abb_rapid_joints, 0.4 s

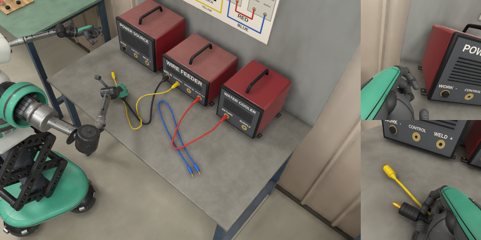R joints 33 79 -39 116 63 -39 55, 508 -273 -2, 3 42 -91, 99 -13 -3, 2, tips 18 34 105, 19 59 107, 6 44 68, -10 40 61, -21 40 55. L joints 72 29 -61 75 59 -27 63, 719 12 114, 21 -80 -57, -98 -14 -16, 25, tips 16 -19 107, 17 -74 108, 6 -44 75, -10 -40 66, -22 -39 60. Torso joints 198. Base. Camera -339 -1256 1398, 51 34 -79, 57 -82 2
T_ROB_R: MoveAbsJ [33.3,79.3,-39.1,116.1,62.6,-39.4,55.4], vmax, fine, tool0;
T_ROB_R: g_MoveTo 2.4;
T_ROB_R: Set_thumb [18.1,33.9,105.4];
T_ROB_R: Set_index [19.2,58.9,107.2];
T_ROB_R: Set_middle [6.3,43.7,68.1];
T_ROB_R: Set_ring [-9.7,40.0,60.6];
T_ROB_R: Set_little [-20.8,40.0,54.5];
T_ROB_L: MoveAbsJ [71.8,29.5,-61.2,75.1,59.2,-26.8,63.3], vmax, fine, tool0;
T_ROB_L: g_MoveTo 24.7;
T_ROB_L: Set_thumb [16.0,-19.1,106.7];
T_ROB_L: Set_index [16.6,-73.9,107.7];
T_ROB_L: Set_middle [6.0,-43.8,74.7];
T_ROB_L: Set_ring [-10.1,-40.1,65.8];
T_ROB_L: Set_little [-21.8,-39.5,59.6];
Set_torso [198.4];
Set_base [0.0,0.0,0.0];

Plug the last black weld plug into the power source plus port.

T_ROB_R: MoveAbsJ [34.4,80.4,-38.2,117.0,64.9,-41.2,55.1], vmax, fine, tool0;
T_ROB_R: g_MoveTo 0.0;
T_ROB_R: Set_thumb [18.6,41.2,101.5];
T_ROB_R: Set_index [20.2,49.0,103.3];
T_ROB_R: Set_middle [6.3,43.8,63.1];
T_ROB_R: Set_ring [-9.7,41.0,57.6];
T_ROB_R: Set_little [-21.2,41.0,51.2];
T_ROB_L: MoveAbsJ [71.7,29.5,-61.2,75.2,59.1,-26.8,63.4], vmax, fine, tool0;
T_ROB_L: g_MoveTo 24.3;
T_ROB_L: Set_thumb [16.4,-19.5,106.3];
T_ROB_L: Set_middle [6.0,-43.3,74.7];
T_ROB_L: Set_little [-21.3,-39.7,59.9];
Set_base [0.1,0.0,0.0];
